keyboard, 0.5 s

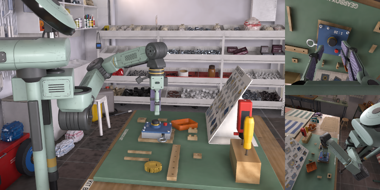R 56 365 1275, 0 100 0, -5 0 100, 50. Base. Camera 502, 0 23 97, 100 1 0

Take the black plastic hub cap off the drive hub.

> a3 f26 s2 x4
